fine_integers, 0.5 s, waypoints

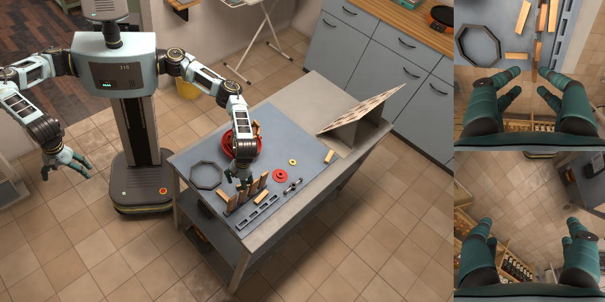R 554 -133 341, 0 0 -100, 0 100 0, 112, tips 19 -66 131, 19 66 131, -19 66 131, -19 -66 131. L 555 457 216, -2 -1 -100, 77 63 -2, 26, tips 19 21 131, 19 -21 131, -19 -21 131, -19 21 131. Base. Camera 1187 241 1285, -58 14 -80, 12 99 9
55439,-13327,34120,25,31409,-25,11170,1858,-6585,13116,1857,6569,13122,-1857,6569,13122,-1857,-6569,13122,55466,45716,21580,-13400,-28284,178,2642,1855,2119,13087,1857,-2142,13119,-1857,-2123,13066,-1857,2114,13056,0,0,0

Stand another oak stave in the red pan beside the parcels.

55375,-13288,34157,22,31417,-6,11170,1858,-6583,13117,1857,6567,13123,-1857,6567,13123,-1857,-6567,13123,58371,44332,17321,-14478,-27882,-51,2639,1855,2147,13087,1857,-2208,13043,-1857,-2152,13067,-1857,2167,13057,9,25,3
